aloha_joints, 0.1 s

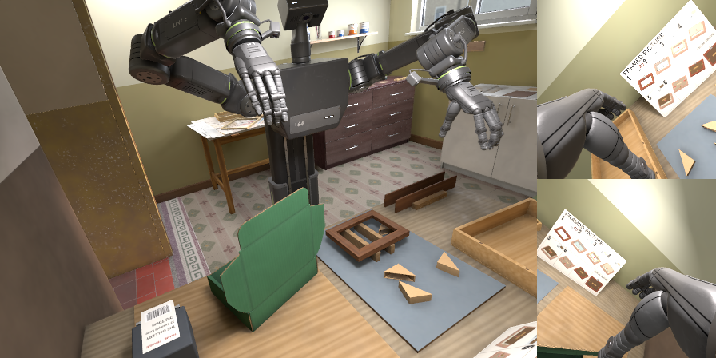R joints 157 60 -132 107 100 -71 40, 495 -300 1331, 0 0 -100, 100 0 0, 81, tips 13 -10 103, 18 89 104, 3 90 105, -11 90 102, -24 88 86. L joints 119 36 -110 105 76 -68 72, 565 111 1200, 0 0 -100, -100 0 0, 81, tips 13 10 103, 18 -89 104, 3 -90 105, -11 -90 102, -24 -88 86. Torso joints 831. Base. Camera 965 -476 1442, -86 28 -43, 37 92 -13
[2.069, 0.635, -1.926, 1.827, 1.328, -1.179, 1.265, 1.00, 0.013, 0.010, 0.103, 0.018, -0.089, 0.104, 0.003, -0.090, 0.105, -0.011, -0.090, 0.102, -0.024, -0.088, 0.086, 2.741, 1.054, -2.305, 1.867, 1.742, -1.247, 0.692, 1.00, 0.013, -0.010, 0.103, 0.018, 0.089, 0.104, 0.003, 0.090, 0.105, -0.011, 0.090, 0.102, -0.024, 0.088, 0.086, 0.831, 0.000, 0.000, 0.000]

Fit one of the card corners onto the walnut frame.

[2.074, 0.617, -1.922, 1.830, 1.329, -1.190, 1.280, 1.00, 0.013, 0.010, 0.103, 0.018, -0.089, 0.104, 0.003, -0.090, 0.105, -0.011, -0.090, 0.102, -0.024, -0.088, 0.086, 2.751, 1.080, -2.310, 1.870, 1.737, -1.255, 0.676, 1.00, 0.013, -0.010, 0.103, 0.018, 0.089, 0.104, 0.003, 0.090, 0.105, -0.011, 0.090, 0.102, -0.024, 0.088, 0.086, 0.831, 0.003, 0.023, 0.075]
